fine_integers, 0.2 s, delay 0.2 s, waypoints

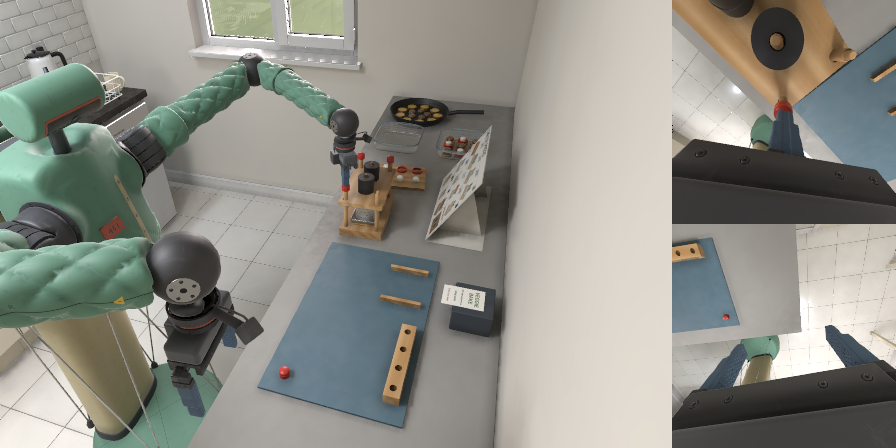R 655 -488 1310, 0 0 -100, 0 -100 0, 110. L 668 440 1076, 0 0 -100, 50 -87 0, 0. Base. Camera 935 -865 1900, -18 78 -60, 98 21 -3
65510,-48769,131024,-31409,-8,58,11000,66804,43991,107605,-30313,-8121,33,0,0,0,0

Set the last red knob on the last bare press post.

65243,-48694,131242,-31409,-7,14,11000,66298,39413,109148,-30330,-8092,-51,800,-3,-44,-3
